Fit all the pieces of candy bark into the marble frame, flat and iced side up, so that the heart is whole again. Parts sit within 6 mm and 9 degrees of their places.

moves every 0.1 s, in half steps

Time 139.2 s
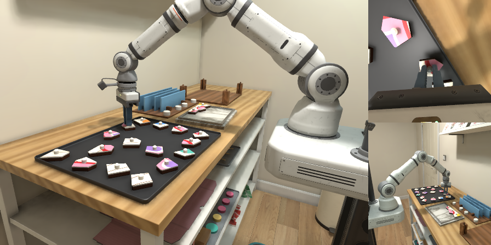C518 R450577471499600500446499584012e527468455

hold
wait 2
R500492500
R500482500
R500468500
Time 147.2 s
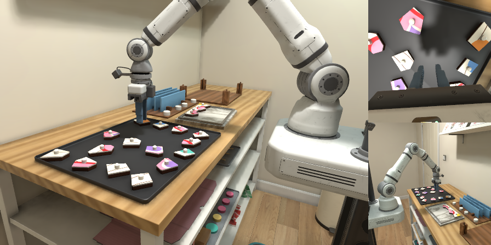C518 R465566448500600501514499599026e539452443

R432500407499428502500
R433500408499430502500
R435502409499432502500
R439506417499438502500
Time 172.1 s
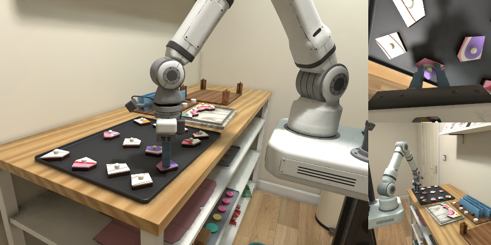C518 R491577396500600500495500600026e548447417

hold
hold
hold
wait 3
R500490500
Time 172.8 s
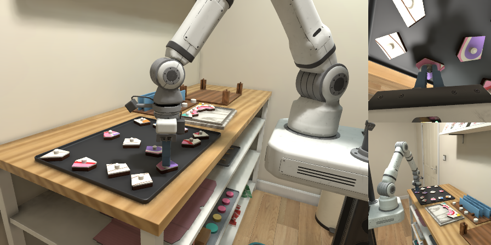C518 R491577396500600500495500600011e548447417

R500480500
R500468500
R503462502
R503458512
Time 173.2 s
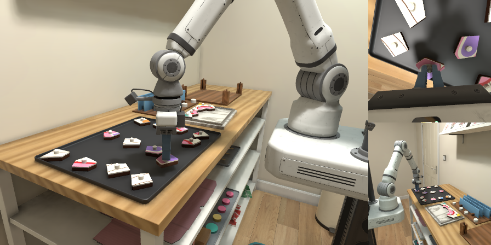C518 R491572396500600500495500600011e551445418

R507460527
R514470549
R520482571
R525492592
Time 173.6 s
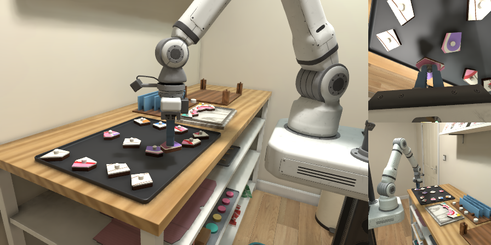C518 R494566405500600500495500600011e556440423

R529498604500498500500
R529500610
R530500613
R530500613
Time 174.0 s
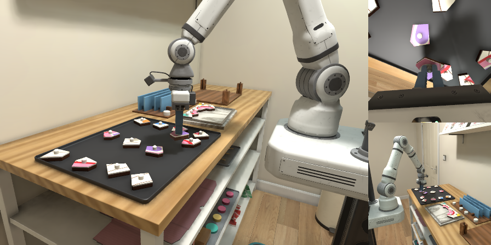C518 R499566427500600499494501600011e560437434

R531498611
R531498611
R531500611
R530500613503498500500
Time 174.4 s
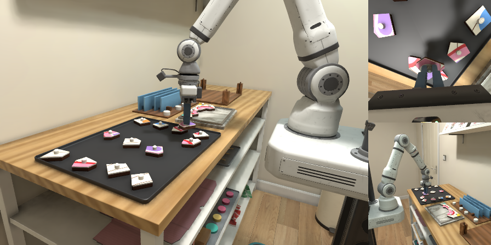C518 R505566450500600499494501600011e564435443

R528500611
R528498611
R530500613
R530500613
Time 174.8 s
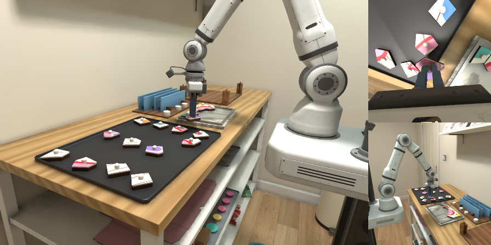C518 R511566472500600500493500600011e567434453

R530500613
R527498613
R530500613500498500500
R530500613
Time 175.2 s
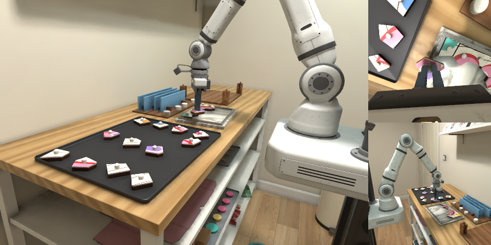C518 R516565492500600500493500600011e568436463

R528502611
R525502602
R521504587
R516506563
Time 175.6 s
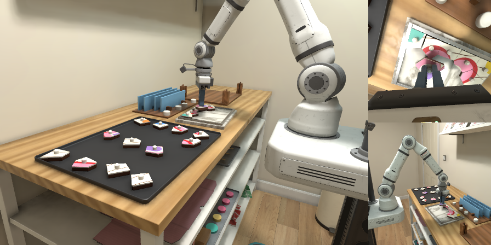C518 R522566513500600499492501600011e569439473

R510506541
R504506518
R501504506
hold
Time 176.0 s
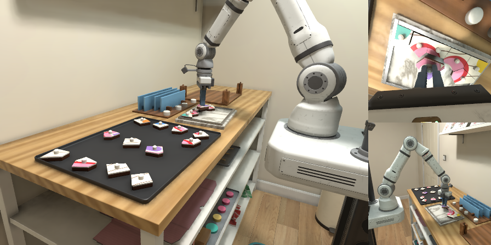C518 R524567521500600500492500600011e569440476

hold
R499498502
hold
hold
